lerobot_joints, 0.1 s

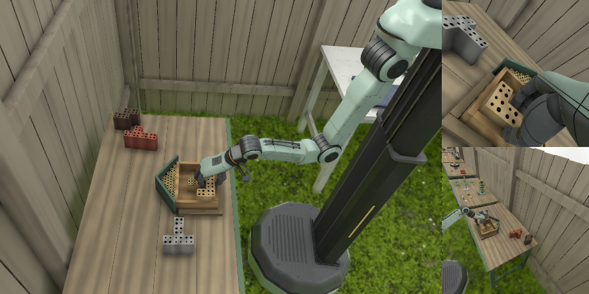R joints -21 4 106 -15 -75 11, 573 151 83, 2 -12 -99, 99 12 0, 29, tips 20 31 148, 30 79 150, 8 79 149, -14 52 68. Torso joints 722. Base. Camera 583 955 1174, -3 -68 -73, -99 -7 10
{"j1.pos": -21.3, "j2.pos": 3.6, "j3.pos": 106.2, "j4.pos": -14.5, "j5.pos": -75.0, "j6.pos": 11.3, "grip.pos": 25, "thumb_x.pos": 19.8, "thumb_y.pos": 31.0, "thumb_z.pos": 148.5, "index_x.pos": 30.4, "index_y.pos": 78.9, "index_z.pos": 149.8, "middle_x.pos": 7.7, "middle_y.pos": 78.9, "middle_z.pos": 149.4, "ring_x.pos": -14.2, "ring_y.pos": 52.2, "ring_z.pos": 67.7, "t1.pos": 722.3, "forward.pos": 0.0, "left.pos": 0.0, "turn_left.pos": 0.0}

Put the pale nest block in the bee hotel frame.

{"j1.pos": -21.3, "j2.pos": 3.6, "j3.pos": 106.3, "j4.pos": -14.4, "j5.pos": -75.1, "j6.pos": 11.2, "grip.pos": 13, "thumb_x.pos": 19.8, "thumb_y.pos": 40.0, "thumb_z.pos": 146.5, "index_x.pos": 30.4, "index_y.pos": 74.9, "index_z.pos": 148.8, "middle_x.pos": 7.7, "middle_y.pos": 74.9, "middle_z.pos": 148.4, "ring_x.pos": -14.3, "ring_y.pos": 52.3, "ring_z.pos": 67.7, "t1.pos": 722.4, "forward.pos": 0.0, "left.pos": 0.0, "turn_left.pos": 0.0}
